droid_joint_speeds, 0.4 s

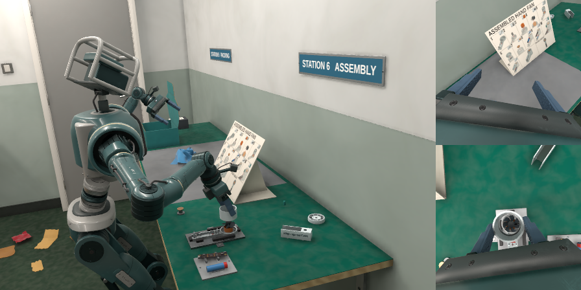R joints 30 75 -37 132 -119 77 43, 397 -299 101, 38 5 -92, 14 -99 0, 61. L joints -17 58 65 123 101 -90 135, 350 421 315, 71 -40 -58, -68 -61 -41, 110. Torso joints 373. Base. Camera 45 -1487 694, 26 93 -28, 95 -29 -7

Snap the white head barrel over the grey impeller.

[-0.11, 0.02, -0.05, -0.02, -0.11, -0.13, 0.01, 0.54, 0.00, 0.00, 0.00, 0.00, 0.00, 0.00, 0.00, 0.00, 0.000, 0.000, 0.000, 0.000]
